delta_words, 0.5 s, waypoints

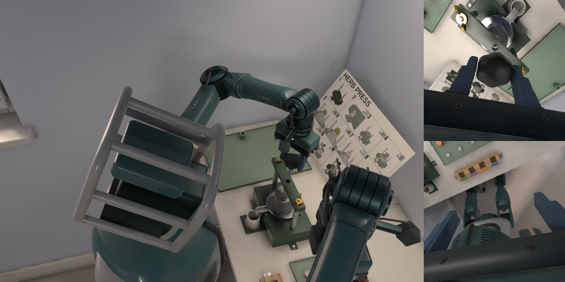R 188 639 315, 0 100 0, 6 0 -100, 110. L 215 868 746, 1 100 -1, -70 1 72, 48. Base. Camera 1151, -1 73 69, 100 1 0

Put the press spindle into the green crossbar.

R right 0 L left 1 down 40 away 1 tipaway 0 close 12 B500500500
